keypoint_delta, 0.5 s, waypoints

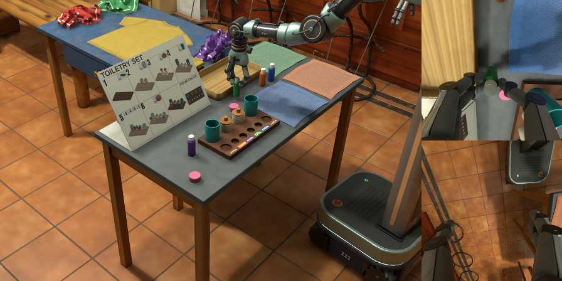R 875 913 2151, 0 100 0, -74 0 -67, 126, tips 0 -75 146, 12 74 147, -12 74 147. L 114 1036 1778, 0 100 0, 74 0 -68, 19, tips 0 19 145, 12 -18 147, -12 -17 146. Base. Camera 1117, 0 60 80, 100 -1 0

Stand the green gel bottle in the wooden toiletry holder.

R500500500 L502436492489501510511501490t500491497i500507498m500507497
